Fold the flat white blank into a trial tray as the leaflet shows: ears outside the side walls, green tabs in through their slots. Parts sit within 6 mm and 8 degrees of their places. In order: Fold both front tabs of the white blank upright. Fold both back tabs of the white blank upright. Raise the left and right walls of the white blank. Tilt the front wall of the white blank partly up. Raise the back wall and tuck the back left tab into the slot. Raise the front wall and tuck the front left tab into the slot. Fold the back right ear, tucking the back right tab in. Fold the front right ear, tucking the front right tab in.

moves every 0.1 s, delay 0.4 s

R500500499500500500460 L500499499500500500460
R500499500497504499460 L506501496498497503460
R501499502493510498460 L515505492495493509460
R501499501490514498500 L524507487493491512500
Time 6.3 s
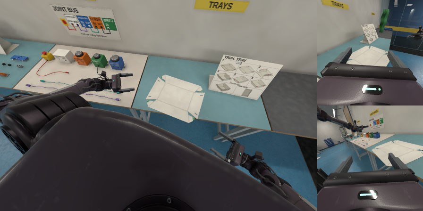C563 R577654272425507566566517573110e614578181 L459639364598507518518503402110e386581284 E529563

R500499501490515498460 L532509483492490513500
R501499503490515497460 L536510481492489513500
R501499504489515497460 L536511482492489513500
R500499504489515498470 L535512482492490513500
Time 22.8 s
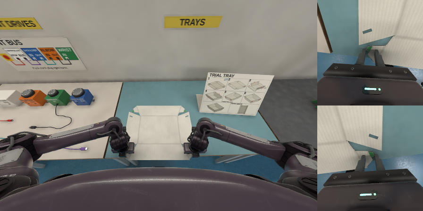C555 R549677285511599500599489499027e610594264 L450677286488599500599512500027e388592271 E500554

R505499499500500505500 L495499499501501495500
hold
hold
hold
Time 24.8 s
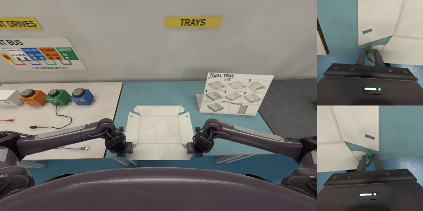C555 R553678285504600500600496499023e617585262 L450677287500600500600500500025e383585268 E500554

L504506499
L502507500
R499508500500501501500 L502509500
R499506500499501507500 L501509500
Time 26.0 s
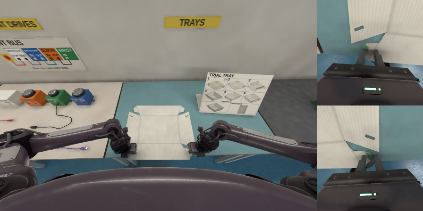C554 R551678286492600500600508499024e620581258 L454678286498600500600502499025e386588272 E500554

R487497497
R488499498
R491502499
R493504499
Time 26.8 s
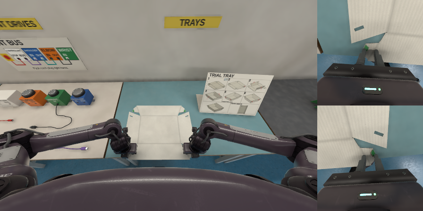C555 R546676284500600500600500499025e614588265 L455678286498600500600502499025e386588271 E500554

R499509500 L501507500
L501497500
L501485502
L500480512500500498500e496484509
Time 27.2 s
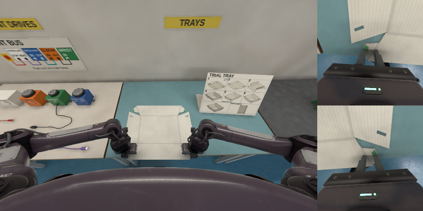C554 R545678285501600500600499499025e613589266 L455678286498600500600502499025e386588272 E500554

L500483524500500498500e498481514
L499487537e502481519
L497490546500500499500e505485518
L496493550500500498500e506490514
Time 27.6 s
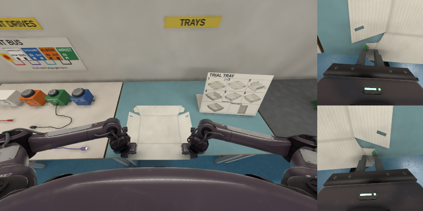C555 R545677284501600500600499499025e613589265 L455675286499600500600501499024e386587271 E500554

L496495550
L495496550500500499500
L495498551501500498500
L495499551
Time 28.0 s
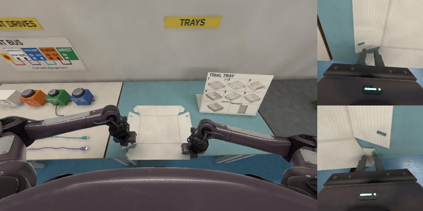C555 R545677284501600500600499499025e613589265 L454669301502600500600498499024e387579279 E500554

L494500550500500499500
L494501550500500499500
L495502549500500499500
L495503550501500498500
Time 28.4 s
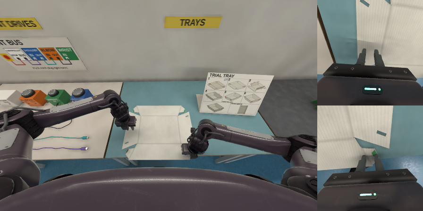C555 R545677284501600500600499499025e613589265 L452667324505600500600495499024e391578285 E500554

R499507500 L494505548
R499497500 L495506538501500499500
R500485503e503489506 L497505527501500499500
R500480511e502482515 L498503513
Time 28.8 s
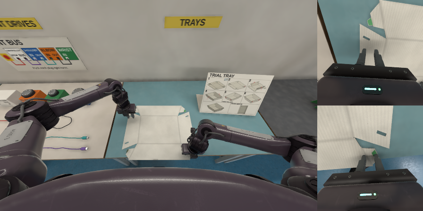C555 R545677284502600500600498499025e613589265 L450668346506600499600494499024e401577293 E500554

R500483521500500502500e500481517
R500487534e497481520 L499499498
R503490545500500502500e494483520
R504493550e492489519
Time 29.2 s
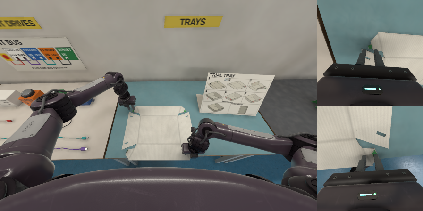C555 R544674284500600500600500499024e613587265 L448670363509600499600491499024e413576299 E500554

R505496551500499501500
R505497550500500501500
R505497549501500502500
R505498549501500502500
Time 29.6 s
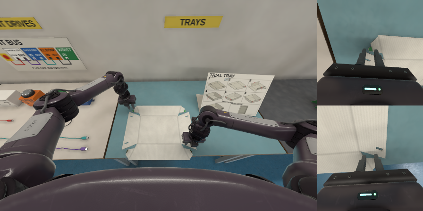C555 R545668299498600500600502498024e613579273 L448670364509600500600491499024e414576300 E500554

R505499550
R505501550500500501500
R505502549500500502500
R506503549
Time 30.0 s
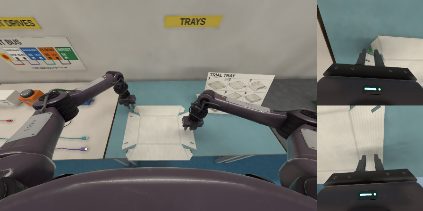C555 R548667321496600500600504499024e608577280 L448670364509600500600491499024e413576300 E500554

R506504547501500501500
R505505538501500501500
R503506526501500501500
R501503512
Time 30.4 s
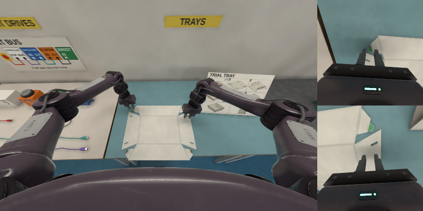C555 R551667344493600499600507499024e599576289 L448670364509600500600491499024e413576300 E500554

R501500502
R501499498501500500500
hold
hold
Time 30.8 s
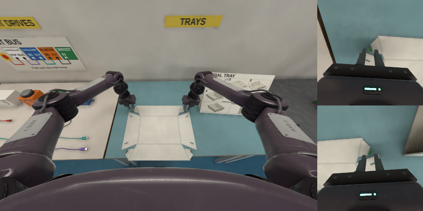C555 R553670361491600499600509499024e586576297 L448670363509600500600491499024e413576299 E500554

R500512498 L499512498
R501523498 L499523498
R501519497 L500520498
R499509498 L501509499
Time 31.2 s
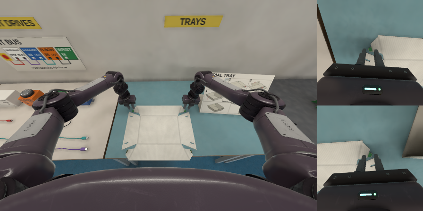C555 R553670362491600500600509499024e585576297 L448670363509600500600491499024e413576299 E500554

R495503498 L505503498
R490502498 L510503498
R487502498 L513503498
R489502499 L512502498
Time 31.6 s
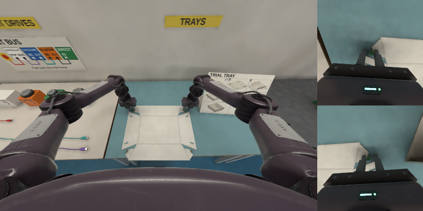C555 R553677362491600500600509499024e583579297 L448677363509600500600491499024e416579299 E500554

R490502499500500500500 L510502498500500500500
R490501499500500499500 L509502498500500501500
R490500499500499495500 L509501498500500505500
R490500499500499491500 L509500498499500509500
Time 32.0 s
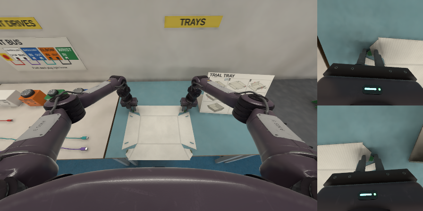C555 R551677362492600500600508499025e581579299 L450677364508600500600492499024e419580301 E500554

R490499499500499491500 L509499498499501510500
R490498499501500493500 L509498499500501508500
R491498499501500497500 L508498499
R499499498500500500500 L499499498
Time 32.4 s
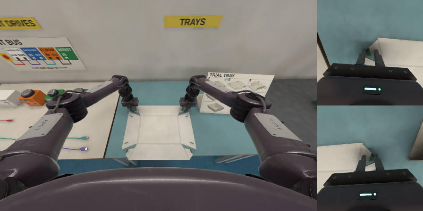C555 R551677362499600500600501498025e578579300 L450677364502600501600498500025e421579302 E500554

R508499498500500505500 L491500497500500494500
R512500497500500509500 L487500497500500490500
R510499497500500508500 L490500497500500493500
R504499498 L496499497500500497500
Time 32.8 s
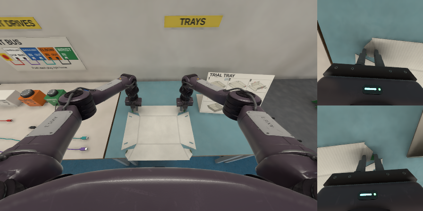C555 R549676362511599500599489499024e572578301 L452676364489599500599511499024e428578304 E500554

L499499498
hold
R500499498
hold
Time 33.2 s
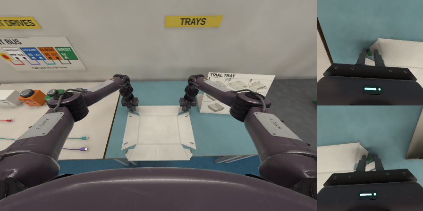C555 R553676362501600500600499499024e579578299 L449677363499600500600501499024e421578301 E500554

hold
hold
R501499498 L500498498
R501498497 L500498497
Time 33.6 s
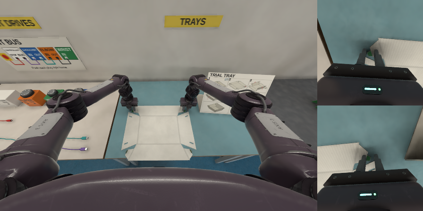C555 R553677362500600500600500499024e579578299 L448677363500600500600500499024e420579301 E500554

hold
R500499498
hold
hold
R499502499500500505500 L497502498501499495500
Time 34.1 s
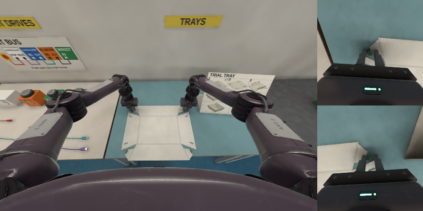C555 R553676361500600500600500499024e580578298 L448677363500600500600500499024e420578301 E500554

R496504500500499510500 L495504497501499490500
R493502499501499507500 L500503497500500493500
R489502499 L507503498
R488502499 L512503498
R489502499 L513502498500500499500
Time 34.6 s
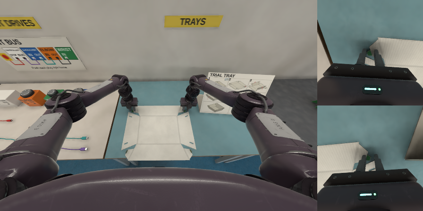C555 R553677362497600500600503499024e580578298 L448677363503600500600497500024e418579300 E500554

R492501499500500500500 L512502498500500500500
R492501499500500498500 L512502498500501501500
R492500499500500494500 L512501498500501505500
R492499499500499491500 L512500498500501509500
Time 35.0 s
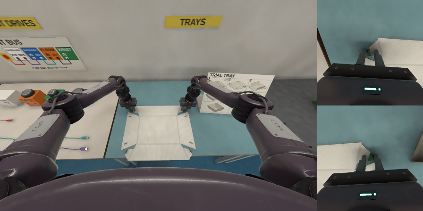C555 R550677363492600500600508500024e580579299 L448677364508600500600492500025e418580301 E500554

R492498499500499491500 L512499498499501509500
R493497499500499493500 L512498499500501506500
R494497499500500497500 L511498499500501502500
R496498499 L508499498
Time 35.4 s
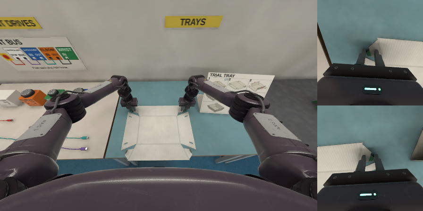C555 R550677363499600500600501499025e577579300 L449677364501600500600499501025e420579302 E500554

R502500498500499507500 L501500498500500493500
R507501498501499511500 L495501497501500488500
R507500498501500509500 L494500497501500491500
R505498498 L496499498500500496500
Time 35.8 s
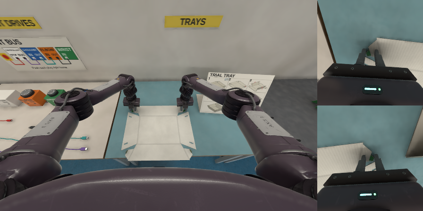C555 R549676362512599499599488499026e571578302 L449676363488599500599512500026e426578303 E500554

L499499499500500498500
hold
hold
hold
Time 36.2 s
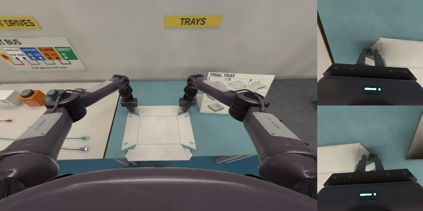C555 R551676362501600500600499499024e578578299 L447677363498600500600502500024e419579301 E500554

R500502498500500498500 L499501498500500495500
R500506498500500497500 L499503498500499491500
R499506498500499497500 L502502498501499493500
R500508498 L507502498500500498500
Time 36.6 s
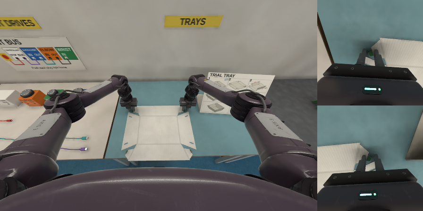C555 R552676362500600500600500499024e579578299 L447677363500600500600500500024e419579301 E500554

L509500499499500503500
L510498500499500506500
L507496501500500506500
R499508498500500500500 L507495502501501504500
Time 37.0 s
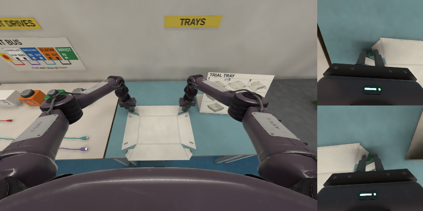C555 R552677363503600500600497500024e576578300 L447677363509600501600491501024e416580300 E500554

L509496503500501502500
L511497503
L513499503
L512501501
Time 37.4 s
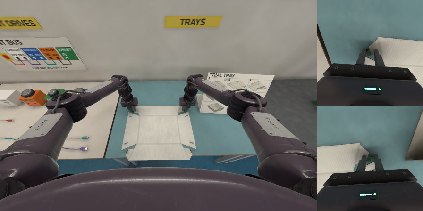C555 R552677363503600500600497500024e576578301 L449677364502600500600498501025e420579302 E500554

L508504500
R500508498 L506506499
L503508499
R500508498500500501500 L502509499
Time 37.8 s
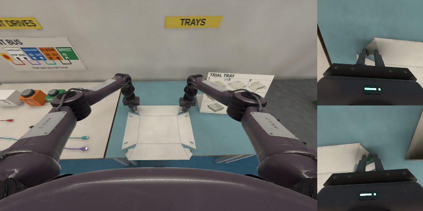C555 R552677363503600500600497500024e576578301 L452676365499600500600501500025e424578304 E500554

R499506498500500506500
R499503498499500511500 L501509499
R495502498499500509500 L501509499500500499500
R491501498
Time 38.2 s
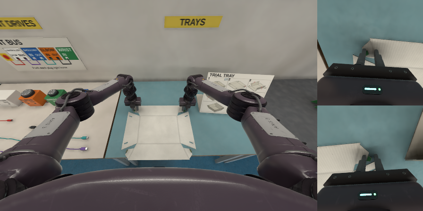C555 R552677364503600500600497500024e576579301 L454677366499600500600501500024e427579304 E500554

R490499499500499497500
R492497500500500494500
R492496501500500494500
R491495502500500496500
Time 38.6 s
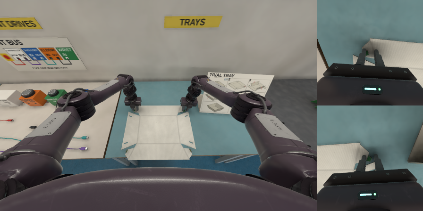C555 R551677364491600500600509499024e579579300 L453677366499600500600501500025e427579304 E500554

R489496503
R488497503500499500500
R490500501
R492502501
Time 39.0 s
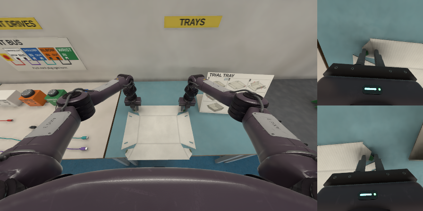C555 R549677363499600500600501499026e576579301 L453677366498600500600502501025e427579304 E500554

R494504500
R495505500
R497507500
R499509500
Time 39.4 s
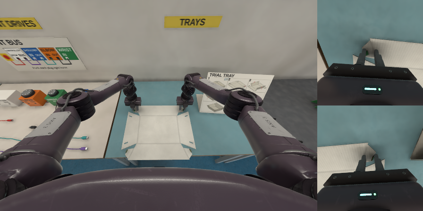C555 R546675364501600500600499500025e572578302 L454677366499600500600501501025e427579304 E500554

hold
R499509499500500501500 L502507499
L501497498
L500485497500500499476
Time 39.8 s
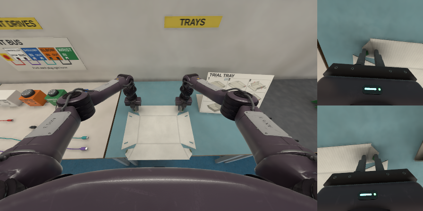C555 R544677365501600500600499500025e570579303 L454677366499600500600501501024e427579304 E500554

L498479493505500499500
L495480487510500500500
L489485477513500500500e447504472
L485488470513500500500e446503465
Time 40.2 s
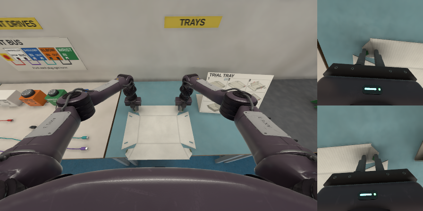C555 R544677365501600500600499500025e570579303 L454677366499600500600501500024e426579304 E500554

L482492466513500500500
L482496465513500500500
L482499465513500500500
L482502465513501500500
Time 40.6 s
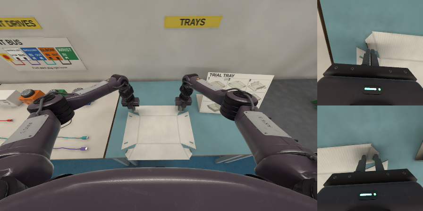C555 R544677365501600500600499499025e570579303 L452669359499599513600501500000e407578297 E500554

L483505464513501500500
L485506465513500499500
L489507472513500499500
L493506481513500500500
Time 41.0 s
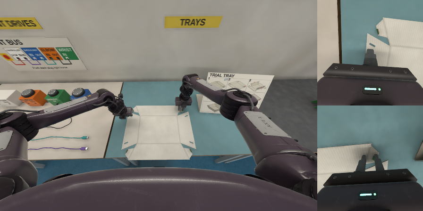C555 R545677365501600500600499499025e570579303 L443666344499594533600500501000e386577279 E500554

L497503491508500501500
R500507499 L500500498503500500500
R500497499
R500486498501500501476 L501500500
